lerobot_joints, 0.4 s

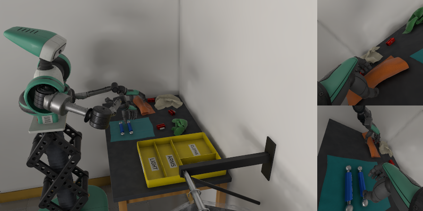R joints 75 29 -96 101 56 -45 28, 434 62 81, -1 0 -100, 57 82 0, 45, tips 15 17 124, 21 77 125, 4 77 125, -12 77 121, -27 80 109. L joints 2 24 3 100 16 -44 10, 543 345 47, 35 3 -94, -93 -9 -35, 62, tips 15 -8 124, 21 -85 126, 4 -86 125, -13 -86 122, -28 -88 109. Torso joints 345. Base. Camera 329 -1633 1069, 16 87 -47, 98 -19 -3
{"right_j1.pos": 74.6, "right_j2.pos": 28.8, "right_j3.pos": -95.6, "right_j4.pos": 101.3, "right_j5.pos": 55.7, "right_j6.pos": -45.3, "right_j7.pos": 28.0, "right_grip.pos": 47, "right_thumb_x.pos": 15.1, "right_thumb_y.pos": 17.2, "right_thumb_z.pos": 124.3, "right_index_x.pos": 20.6, "right_index_y.pos": 77.1, "right_index_z.pos": 125.0, "right_middle_x.pos": 3.8, "right_middle_y.pos": 76.7, "right_middle_z.pos": 124.8, "right_ring_x.pos": -12.4, "right_ring_y.pos": 77.2, "right_ring_z.pos": 121.4, "right_little_x.pos": -27.3, "right_little_y.pos": 79.5, "right_little_z.pos": 109.0, "left_j1.pos": 1.8, "left_j2.pos": 23.9, "left_j3.pos": 3.0, "left_j4.pos": 100.3, "left_j5.pos": 15.9, "left_j6.pos": -43.5, "left_j7.pos": 9.7, "left_grip.pos": 65, "left_thumb_x.pos": 15.1, "left_thumb_y.pos": -8.3, "left_thumb_z.pos": 124.5, "left_index_x.pos": 21.3, "left_index_y.pos": -85.3, "left_index_z.pos": 125.7, "left_middle_x.pos": 3.8, "left_middle_y.pos": -85.8, "left_middle_z.pos": 125.0, "left_ring_x.pos": -12.7, "left_ring_y.pos": -85.8, "left_ring_z.pos": 121.5, "left_little_x.pos": -27.6, "left_little_y.pos": -87.8, "left_little_z.pos": 109.1, "t1.pos": 344.9, "forward.pos": 0.0, "left.pos": 0.0, "turn_left.pos": 0.0}

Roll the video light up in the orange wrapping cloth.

{"right_j1.pos": 74.6, "right_j2.pos": 28.8, "right_j3.pos": -95.6, "right_j4.pos": 101.3, "right_j5.pos": 55.7, "right_j6.pos": -45.3, "right_j7.pos": 28.0, "right_grip.pos": 47, "right_thumb_x.pos": 15.2, "right_thumb_y.pos": 17.0, "right_thumb_z.pos": 124.3, "right_index_x.pos": 20.6, "right_index_y.pos": 77.2, "right_index_z.pos": 125.0, "right_middle_x.pos": 3.8, "right_middle_y.pos": 76.8, "right_middle_z.pos": 124.8, "right_ring_x.pos": -12.4, "right_ring_y.pos": 77.3, "right_ring_z.pos": 121.3, "right_little_x.pos": -27.3, "right_little_y.pos": 79.7, "right_little_z.pos": 109.0, "left_j1.pos": 0.3, "left_j2.pos": 22.1, "left_j3.pos": 3.4, "left_j4.pos": 98.8, "left_j5.pos": 13.8, "left_j6.pos": -37.6, "left_j7.pos": 9.9, "left_grip.pos": 65, "left_thumb_x.pos": 15.2, "left_thumb_y.pos": -8.5, "left_thumb_z.pos": 124.5, "left_index_x.pos": 21.3, "left_index_y.pos": -85.1, "left_index_z.pos": 125.7, "left_middle_x.pos": 3.8, "left_middle_y.pos": -86.3, "left_middle_z.pos": 124.8, "left_ring_x.pos": -12.7, "left_ring_y.pos": -85.9, "left_ring_z.pos": 121.5, "left_little_x.pos": -27.7, "left_little_y.pos": -88.2, "left_little_z.pos": 108.8, "t1.pos": 344.9, "forward.pos": 0.1, "left.pos": 0.0, "turn_left.pos": 0.0}
